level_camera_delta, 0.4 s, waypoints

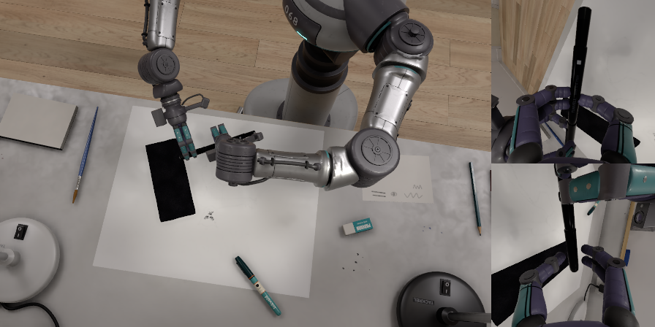R -107 791 287, 30 55 -78, 18 -84 -52, 18, tips 0 -15 95, 8 14 97, -8 14 96. L -45 797 311, -19 84 51, 29 54 -79, 5, tips 0 10 84, 8 -7 85, -8 -7 85. Camera 1624, 0 95 32, 100 0 0

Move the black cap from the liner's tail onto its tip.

R488472553514519469514t500493500i500507500m500507500 L515512494482500494495t500493496i500507496m500506496
